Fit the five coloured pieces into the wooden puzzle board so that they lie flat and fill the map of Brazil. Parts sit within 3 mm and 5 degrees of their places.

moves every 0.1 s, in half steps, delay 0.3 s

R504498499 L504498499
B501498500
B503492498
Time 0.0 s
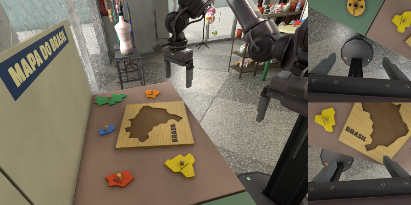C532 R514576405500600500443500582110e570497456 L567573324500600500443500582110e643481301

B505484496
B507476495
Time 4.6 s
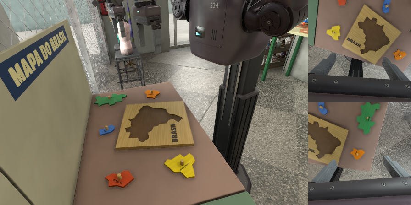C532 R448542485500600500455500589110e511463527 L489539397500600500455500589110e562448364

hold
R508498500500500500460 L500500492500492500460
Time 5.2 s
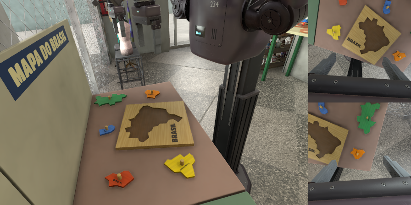C532 R449542485500600500455500589110e511463528 L489540396500600500451500587110e561447364

R540576508500500502460 L462586436500416502460e429556443
R545592509500500502470 L459600433498412502463e429562452
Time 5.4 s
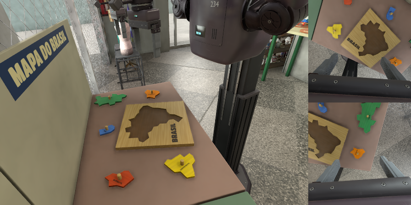C532 R451545485500600500455500589087e511464529 L487543393501600500437500577094e559448362

R547602511 L459604431498410500500e430576449
R549608510 L461608431500410500500e433590445
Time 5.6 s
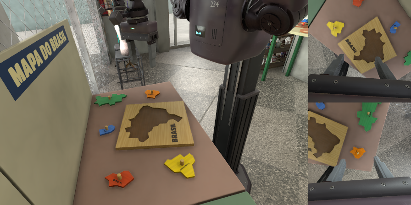C532 R454553487500600500455500589058e511468533 L482552386501600500417500556070e553452357

R547608511e481532514 L461608431500410502500e441602441
R547608511e473530508 L461608431498410502500e449610449
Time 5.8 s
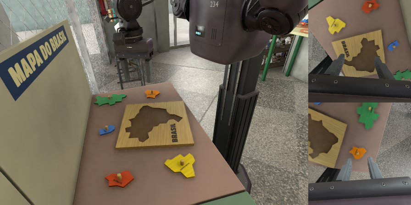C532 R459564487500600500455500589035e511473538 L477563379500600500403500525067e545459351

R547608511e467536507 L459606431498410502500e455614460
R547610511e462544506 L459608431498410500500
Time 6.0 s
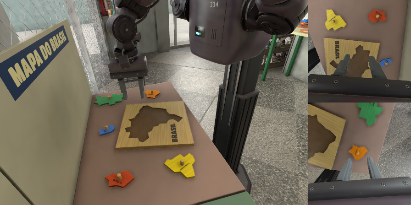C532 R464576489500600500455500589035e510478541 L473575371501600500400501490038e538469345

R546608513e460552506 L459606433498410500500
R541606512e461562508 L460604437498414502500e471608496
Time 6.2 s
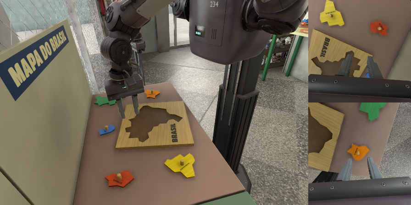C532 R469588490500600500455500589035e508481542 L468587364501600500410501457036e532480339

R537600511 L463602440499422504500e477612499
R530584506 L473592450500436502500e478596513
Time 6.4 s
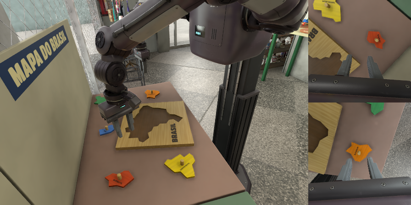C532 R474601491500600500455500589035e504485543 L464600356502600500430501429036e528492336

R521566504 L478574466500454502500e479570527
R513544503 L486548482498474502500
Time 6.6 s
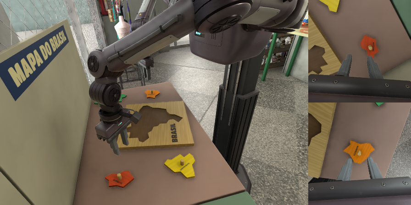C532 R478613492500600500455500589035e500491543 L459611349501600500456500410036e525504336

R509526502 L496528493498490502500
L502512498
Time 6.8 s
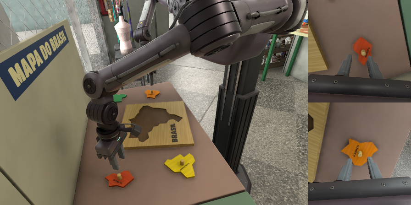C532 R480622493500600500455500589035e497498544 L456621344501600500477500403036e523514336

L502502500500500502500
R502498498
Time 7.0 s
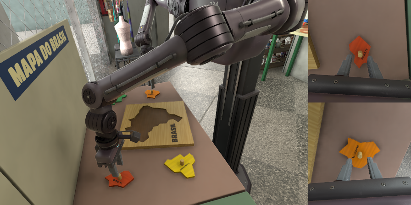C532 R481626493500600500455500589035e496503545 L455626343501600500484500401036e521519339

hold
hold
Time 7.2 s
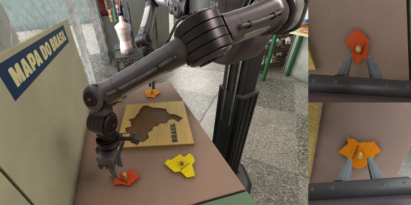C532 R481627493500600500455500589035e496505545 L455627343501600499485500401036e521521339

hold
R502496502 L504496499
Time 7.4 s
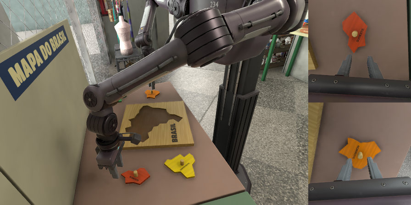C532 R481627493500600500455500589035e496505545 L455627342500600500485500401036e521521339

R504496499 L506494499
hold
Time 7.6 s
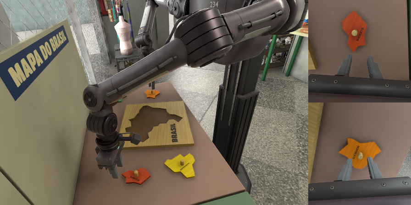C532 R481627493500600500455500589035e496505545 L455627343500600500485500401036e521521339

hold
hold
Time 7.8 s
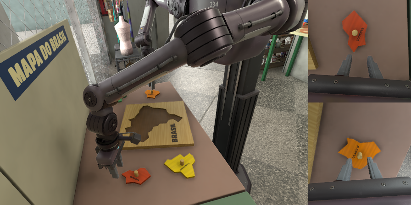C532 R481627493500600500455500589035e496505545 L455627343500600500485500401036e521521339

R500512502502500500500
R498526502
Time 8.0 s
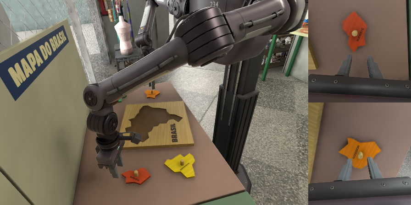C532 R481627493500600500455500589035e496505545 L455627343500600500485500401036e521520339

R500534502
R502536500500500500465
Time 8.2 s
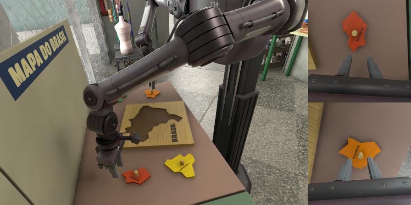C532 R481627493500600500455500589035e496505545 L455627343500600500485500401036e521520339

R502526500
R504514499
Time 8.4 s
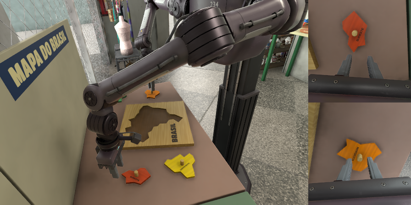C532 R481631493500600501455499589035e496508545 L455627343500600500485500401036e521520339

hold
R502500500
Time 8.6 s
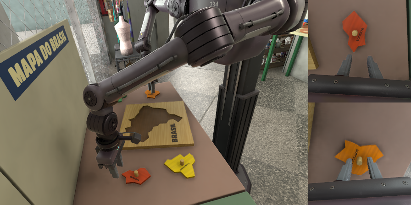C532 R481635493500600500455500589035e496513546 L455627343500600500485500401036e521520339

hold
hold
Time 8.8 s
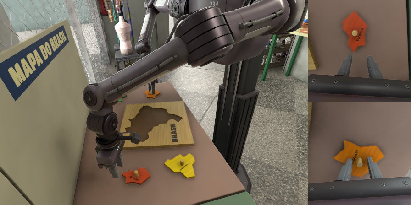C532 R481636493500600501455500589030e496514546 L455627343500600500485500401036e521520339

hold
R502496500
